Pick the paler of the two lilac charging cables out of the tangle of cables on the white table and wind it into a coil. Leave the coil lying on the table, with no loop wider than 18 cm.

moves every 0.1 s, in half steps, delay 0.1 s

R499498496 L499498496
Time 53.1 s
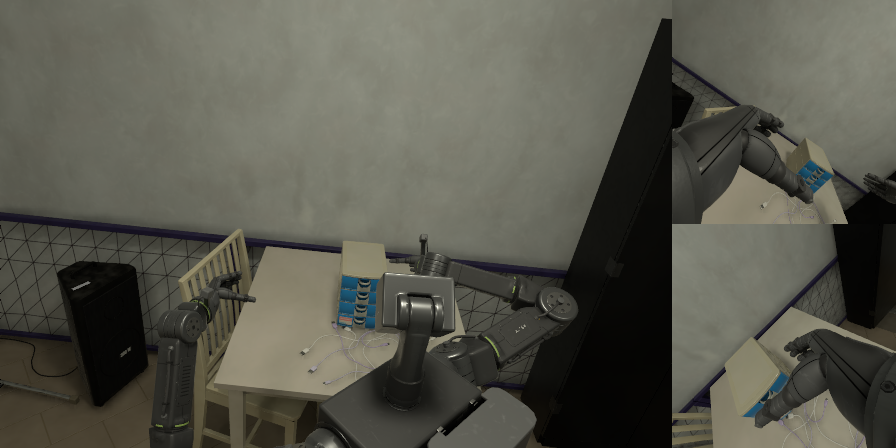C528 R568682542432540561573535559081t513490603i518589604m503590605r489590602l476588586e648668474 L461671482585518549549508413080t513510603i518411604m503411605r489410602l476412586e443724392

Rm500499500
Ri498500500m500484499r500491501l500498501
Ri496500500m500463488r500464495l502480506
R502498498i496500500m501453468r502447473l505455497
Ri497500500m502466463r502458456l506449473 L502500498
Rr502481463l503469461
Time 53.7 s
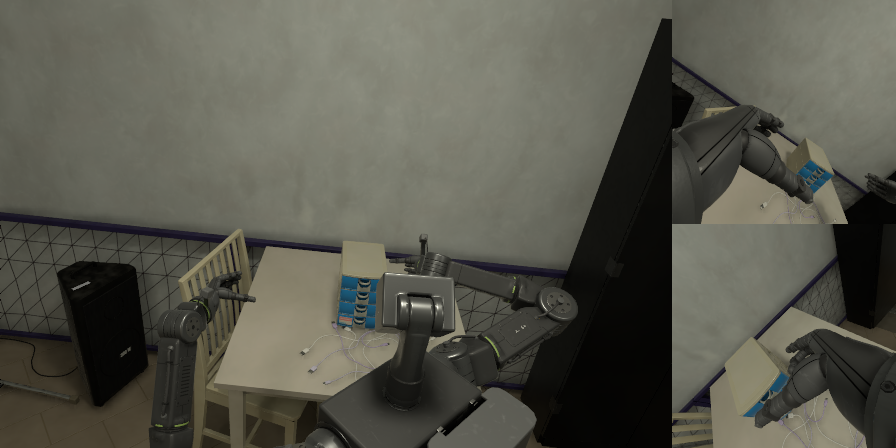C528 R568682542432540561573535559064t513490603i514589604m504544583r490542586l480552589e648668474 L461671482585518549549508413080t513510603i518411604m503411605r489410602l476412586e443724392

Rl501491472
Rm500499495l500500487
Rm500500496r500501496l501500495
R495510493485506519500t500506501i500495501r500501497e498488498 L498498486
R490528488462514547500t500509500i500490498e500474488 L493498471
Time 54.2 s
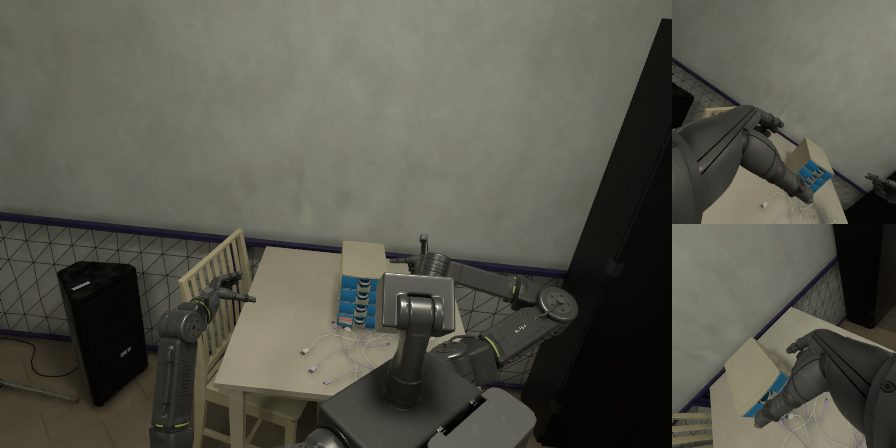C528 R568682542432540561573535558060t513490603i513588604m505536563r491533556l482532551e648668474 L461671482585518549549508413080t513510603i518411604m503411605r489410602l476412586e443724392

R482546481438524574500t500511495i500488493e500482490 L487498451
R475552474424530586500t500513488i500487487 L485498436
R469558471418532587500t500511487i500489489 L483500424
R462560468414532586500t501511491i501490494 L481500416
R457566465411534583500t500507498i500501500 L480500410
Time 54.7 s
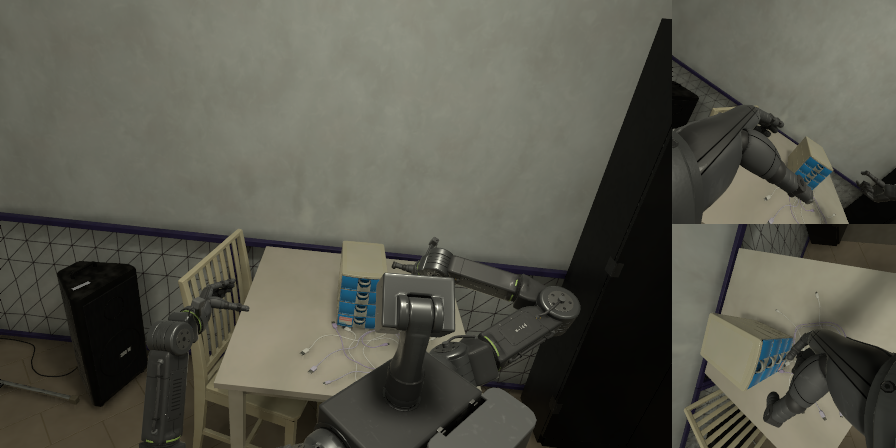C528 R562693538424527559541590512029t513510591i513566592m505537563r492534556l482532550e649667472 L458671469585518550549508413080t513510603i518411604m503410605r489410602l476412586e441726382

R453568462411536581500t500507498i501493498m500500499r500500499l500501499 L479498404
R450572460408538579500t500502500i500497500m501500500r501500500l500501500 L479500402e494502418
R446576459408540577500t500503499i500495499m501500500r500500501 L479500404e494494406
R444580459408542575500m500500501r500500501 L480500408
R442582457407546573500t500505499i501493498m499500499r500500499l500500499 L481498414
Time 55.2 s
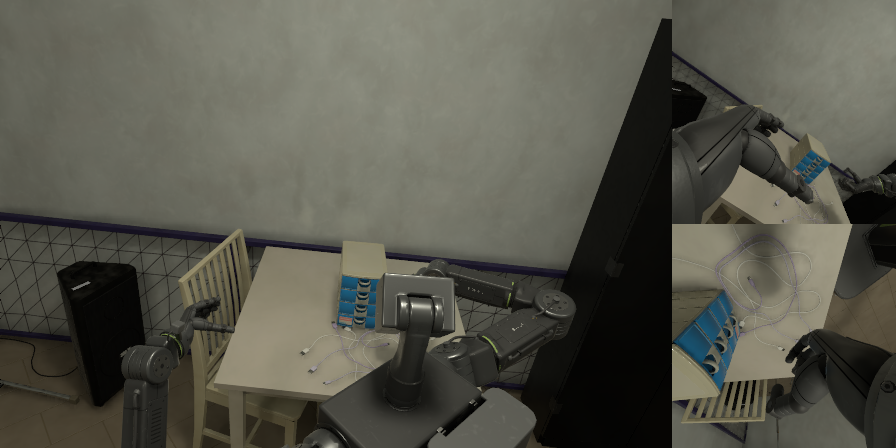C528 R553706532427522564487588455020t513516590i514562591m506537562r492534556l482533550e649670474 L453671452585518550549508413080t513510603i518411604m503410605r489410602l476412586e440727368

R440584456406550569500t500499500i500500501m499500500r500500499l500499500 L483498424e505496434
R438586456408554565500t501499501i500502501 L485498436e505490434
R438586456407558561500t500499501 L490500453e503486445
R438584456406562557500
R438580456406566555500
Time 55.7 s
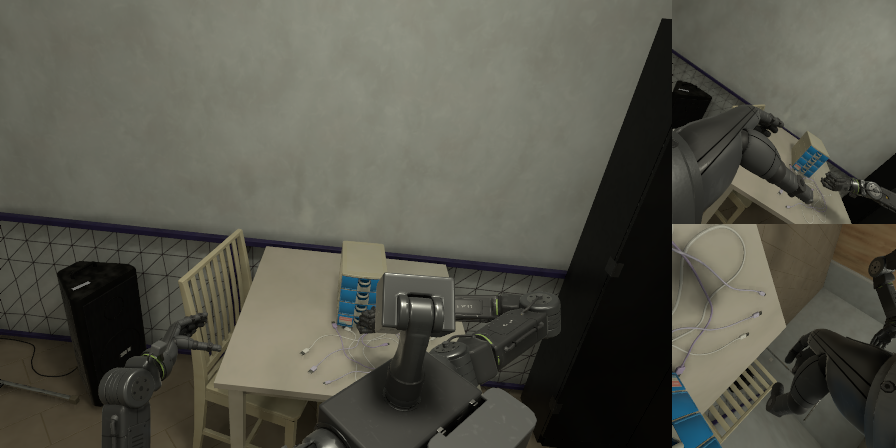C528 R539726523442536573429520433019t514518591i514561592m505537562r492534555l482532550e644676482 L450671438585518550549508413080t513510603i518411604m503410605r489410602l476412586e441725352

R438576458407568551500
R438572460406570545500
R441566462406572541500
R445560463405574537500 L501498496
R447552467404574533500
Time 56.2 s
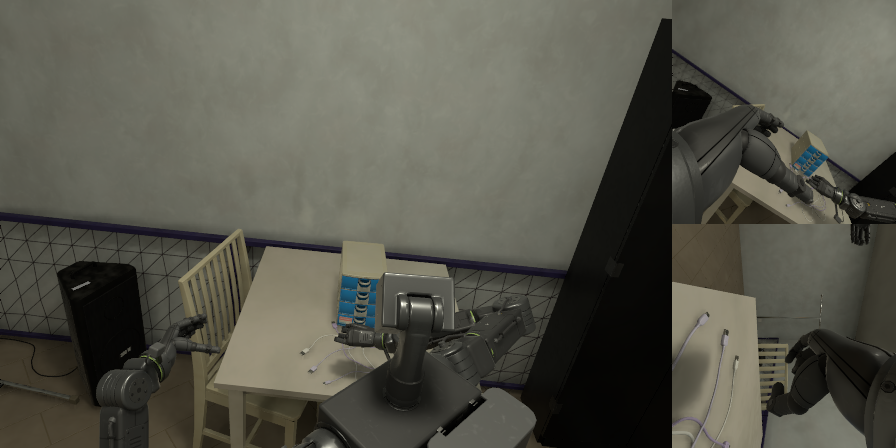C528 R528740517458563565410464477019t513518591i514562592m505537562r492534555l482532550e636686492 L450671438585518549549508413080t513510603i518411604m503410605r489410602l476412586e441725352

R456548471407574528500
R469546473408572522500
R482538479428556517500
R491522485457534510500
R497508492482514503500
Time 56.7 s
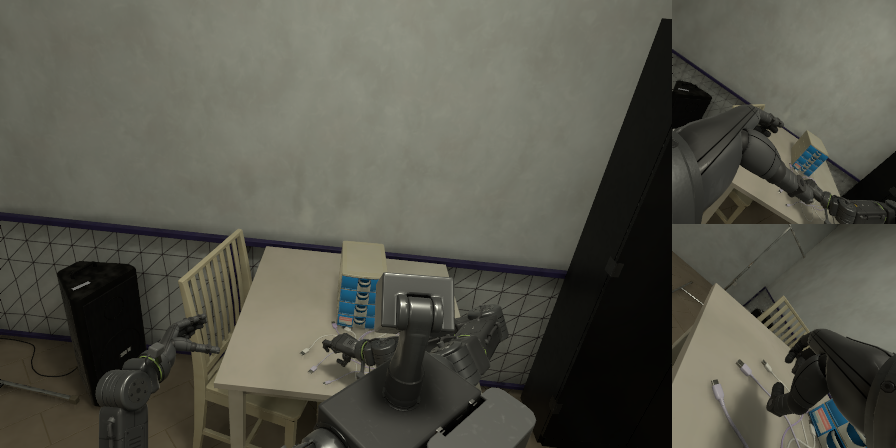C528 R521750511469589535424455547019t513518591i514562592m505537562r492534555l482532550e624700499 L450671438585518549549508413080t513510603i518411604m503410605r489410602l476412586e441725352

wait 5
R502498498
L502498498
hold
R502498498
hold
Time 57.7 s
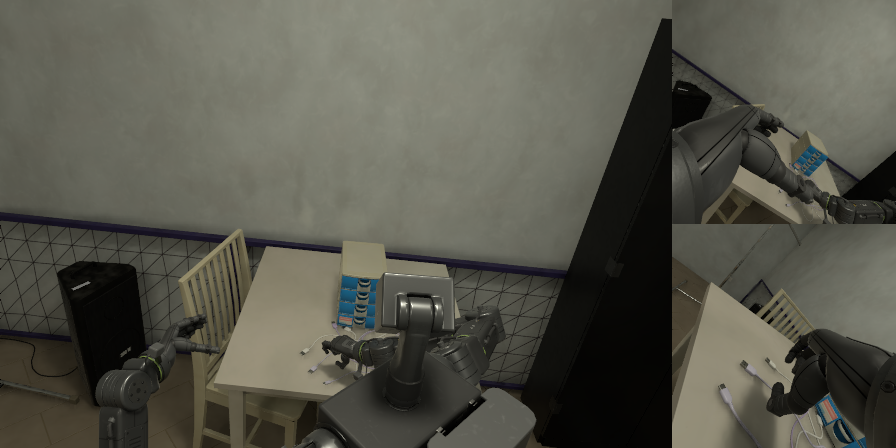C528 R520751510470590532426457551019t513518591i514562592m505537562r492534555l482532550e623702500 L450671438585518549549508413080t513510603i518411604m503410605r489410602l476412586e441725352

hold
R492510503493502495500
R481522507483504487500
R466528512474508476500
R454530514466508469500
R450526515464510468500
R451524513464508468500
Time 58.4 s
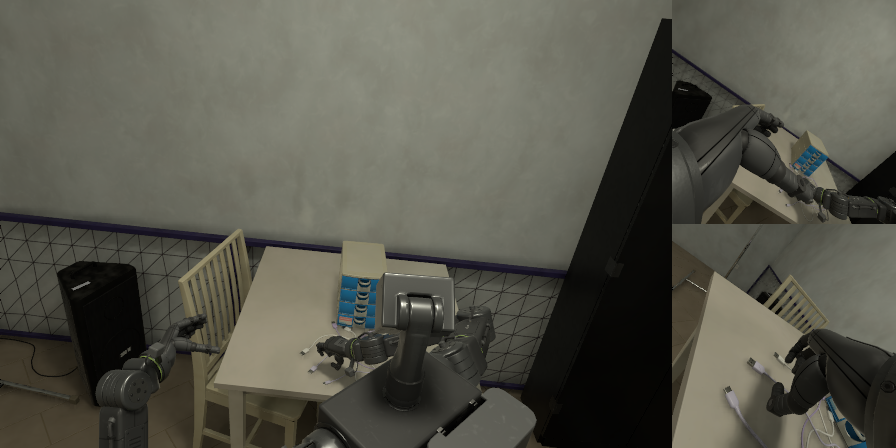C528 R516756512480596521424472558019t513518591i514562592m505537562r492534555l482532550e616705503 L450671438585518549549508413080t513510603i518411604m503410605r489410602l476412586e441724352

R461522509471508473500
R470520505478506479500
R482518503486504488500 L504498497
R490516502493502493500
R496512501
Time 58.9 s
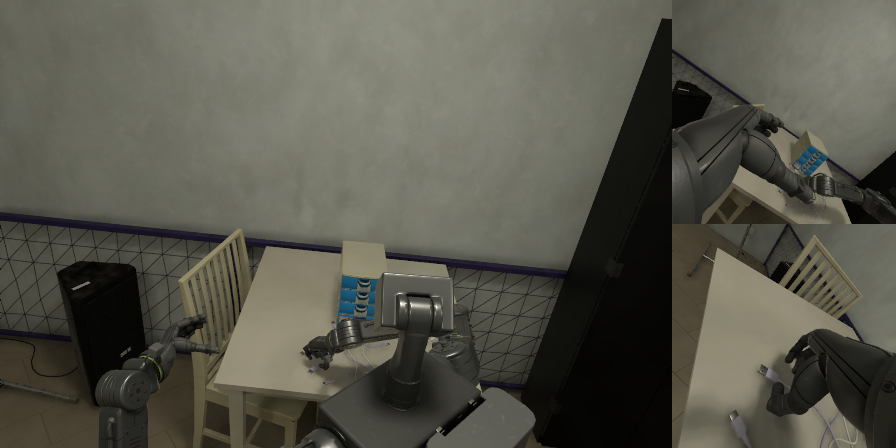C528 R509761513499600501424499565019t513518591i514562592m505537562r492534555l482532550e602708507 L450671438585518549549508413080t513510603i518411604m503410605r489410602l476412586e441724351

R500510500
hold
hold
hold
hold
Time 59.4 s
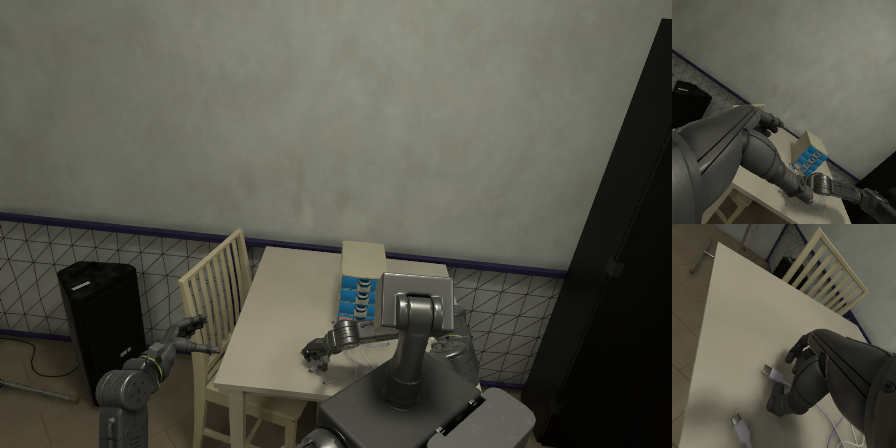C528 R508763514500600500425500566019t513518591i514562592m505537562r492534555l482532550e601708507 L450671438585518549549508413080t513510603i518411604m503410605r489410602l476412586e441724351

R500500500500498500500
R500504502500496500500
R499508504500494500500
R499512506498494500500
R499512504498494500500
R500512502
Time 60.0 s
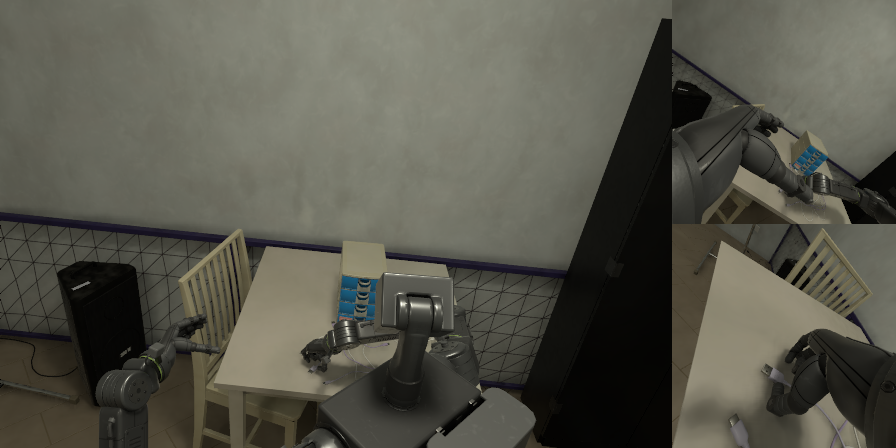C528 R508764514500600500423500563019t513518591i514562592m505537562r492534555l482532550e601709507 L450671438585518549549508413080t513510603i518411604m503410605r489410602l476412586e441724351

R502512500
R502512500
R502512500
R500512500
R502512500
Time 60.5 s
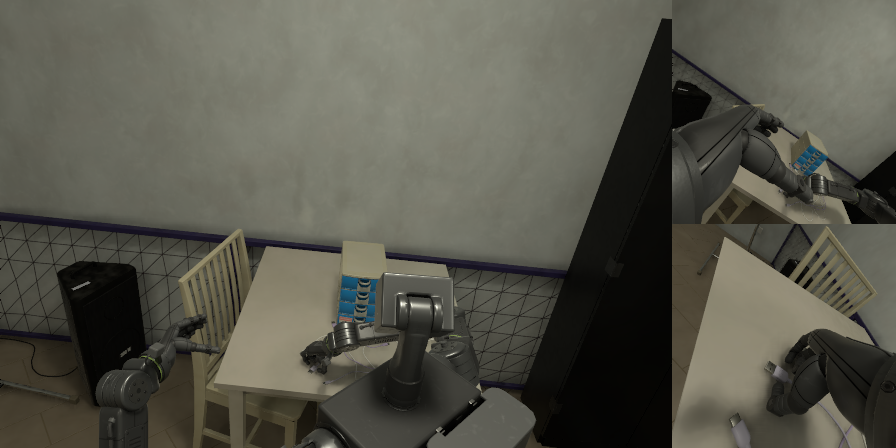C528 R508767515500600499422500562019t513518591i514562592m505537562r492534555l482532550e601709507 L450671438585518549549508413080t513510603i518411604m503410605r489410602l476412586e441724351

R502512500
R502514498
R502498500
hold
R502498500t501499500
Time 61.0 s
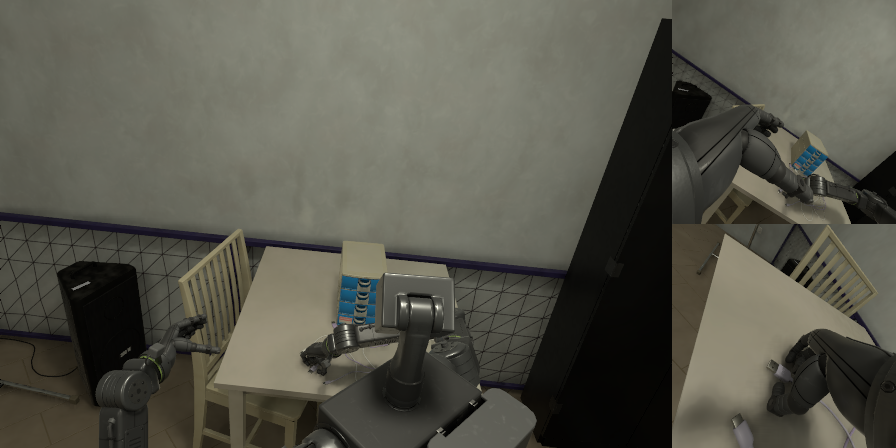C528 R508768515500600499422500562019t513518591i514561591m505537562r492534555l482532550e601710507 L450671438585518549549508413080t513510603i518411604m503410605r489410602l476412586e441724351

Ri499500501
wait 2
Rt500501500i500499500
Rt500505500i500495500
hold
Ri500495500
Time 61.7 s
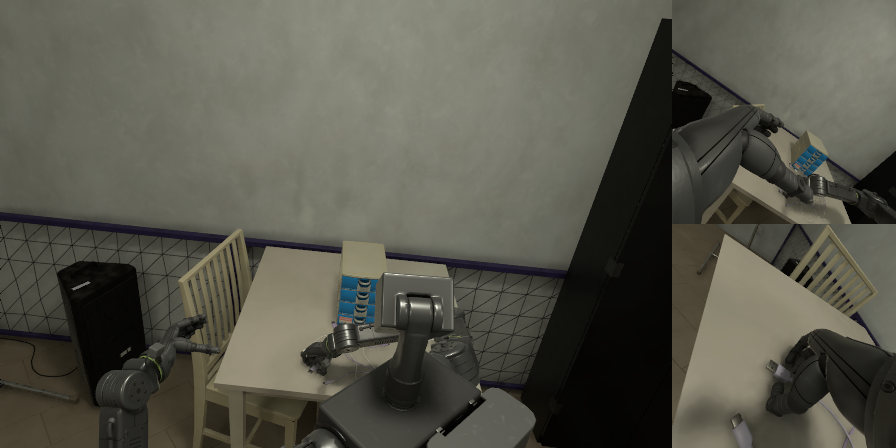C528 R508768515500600499422500562015t514520591i514559592m505537562r492534555l482532550e601710507 L450671438585518549549508413080t513510603i518411604m503410605r489410602l476412586e441724351

Rt500502500i500495500
Ri500495500
Rt501502500i501495500
Rt501503500i501495500
Rt500504500i500495500
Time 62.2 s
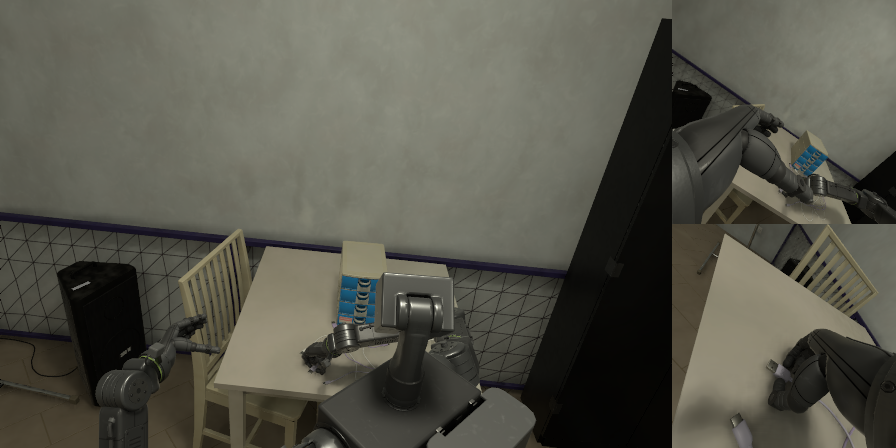C528 R508768515500600499422500562008t515524591i515552592m505536562r492534555l482532550e601710507 L450671438585518549549508413080t513510603i518411604m503410605r489410602l476412586e441724351

Ri500495500
Rt500500499i500499499
Rt501503498i501497498m500500498r500500498l500501498
Rm500500497l501500498
Rt500504498i500496498r500500497l501500498
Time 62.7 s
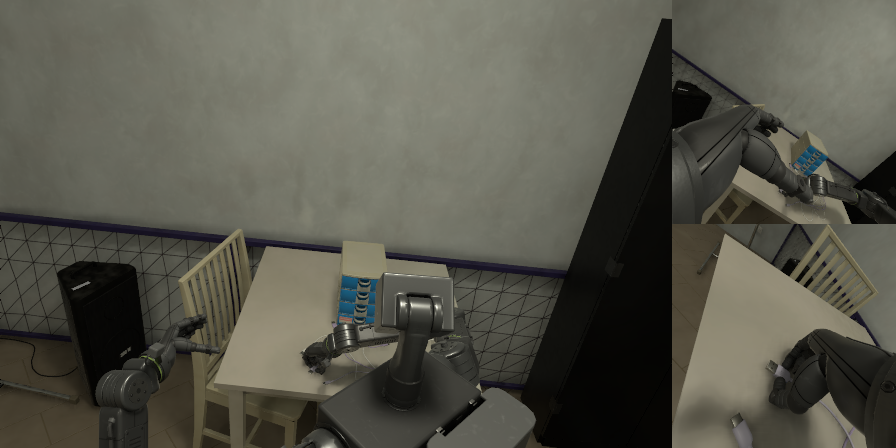C528 R508768515500600499422500562006t515525590i515549591m505536562r492534555l482533550e601710507 L450671438585518549549508413080t513510603i518411604m503410605r489410602l476412586e441724351

Rm500500497l501500498
Rt500504499i501495498r500500498
Rm500500497r500500498l500500498
hold
hold
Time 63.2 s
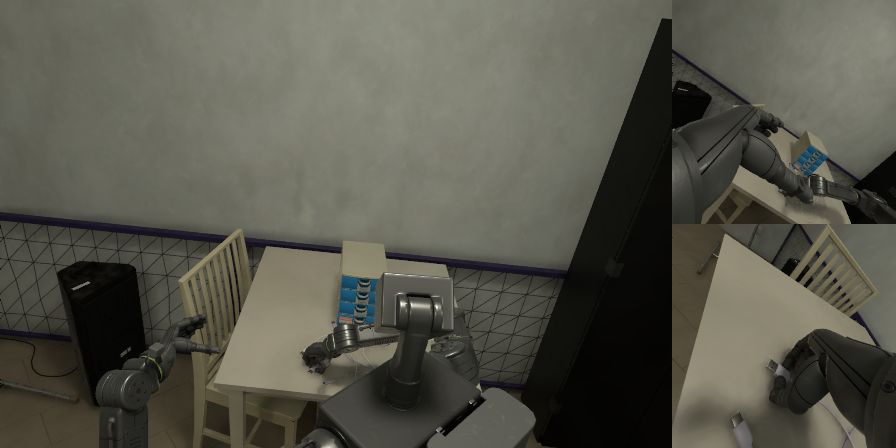C528 R508768515500600499422500562005t515526590i516549592m505537557r492533551l482533546e601710507 L450671438585518549549508413080t513510603i518411604m503410605r489410602l476412586e441724351

R502494498m500501498r500501498l500501499
R502488498
R502482498
R500476498
R495466493r499501499l500501499
